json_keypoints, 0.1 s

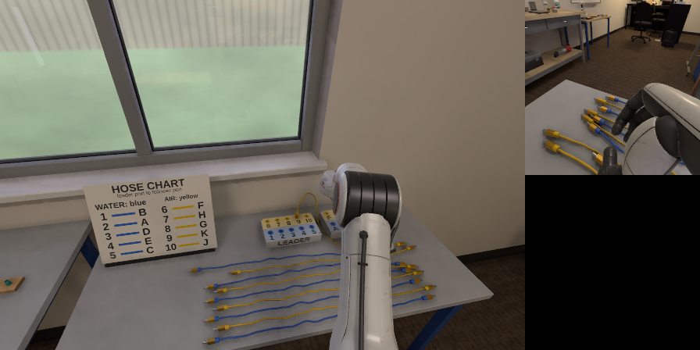R 538 -391 77, 7 -51 -85, -99 -15 0, 10, tips 24 45 154, 25 90 157, 9 62 105, -14 57 93, -31 55 84. Base. Camera 29 140 774, 82 -15 -56, -18 -98 0
{"arm": {"points": [528.8, -329.2, 179.4, 552.5, -388.6, 76.8, 522.5, -393.0, 76.9], "thumb": [24.4, 44.5, 154.4], "index": [24.8, 90.4, 156.8], "middle": [9.3, 61.9, 104.9], "ring": [-14.0, 57.0, 93.5], "little": [-30.5, 55.5, 84.2]}, "base": [0.0, 0.0, 0.000]}

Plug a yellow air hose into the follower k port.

{"arm": {"points": [550.9, -372.6, 176.7, 570.2, -434.6, 74.6, 540.1, -436.7, 74.7], "thumb": [24.4, 44.7, 154.4], "index": [24.8, 90.1, 156.8], "middle": [9.3, 61.7, 104.4], "ring": [-14.0, 57.0, 93.1], "little": [-30.0, 55.5, 84.0]}}
